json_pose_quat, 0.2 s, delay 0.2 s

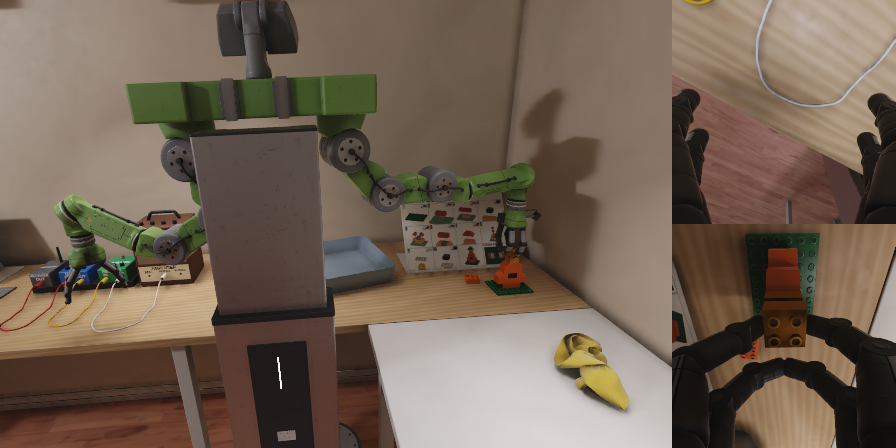R 208 -755 143, -1 5 -100, -100 -3 1, 24, tips 19 -19 145, 18 21 146, -18 4 140, -18 -5 140. L 154 569 134, 0 0 -100, 51 -86 0, 126, tips 18 74 147, 18 -74 147, -18 -74 147, -18 74 147. Base. Camera -912 -102 673, 94 -6 -33, -8 -100 -4
{"right": {"position": [0.208, -0.755, 0.143], "rotation": [0.015, -0.718, 0.696, 0.022], "gripper": 0.024, "thumb": [0.019, -0.019, 0.145], "index": [0.018, 0.021, 0.146], "middle": [-0.018, 0.004, 0.140], "ring": [-0.018, -0.005, 0.140]}, "left": {"position": [0.154, 0.569, 0.134], "rotation": [0.000, 0.964, 0.264, -0.001], "gripper": 0.126, "thumb": [0.018, 0.074, 0.147], "index": [0.018, -0.074, 0.147], "middle": [-0.018, -0.074, 0.147], "ring": [-0.018, 0.074, 0.147]}, "base": [0.000, 0.000, 0.000]}

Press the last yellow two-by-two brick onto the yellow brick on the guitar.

{"right": {"position": [0.208, -0.755, 0.147], "rotation": [0.020, -0.718, 0.695, 0.029], "gripper": 0.010, "thumb": [0.018, 0.014, 0.128], "index": [0.017, -0.027, 0.114], "middle": [-0.018, -0.024, 0.121], "ring": [-0.018, 0.024, 0.121]}, "left": {"position": [0.155, 0.567, 0.136]}}
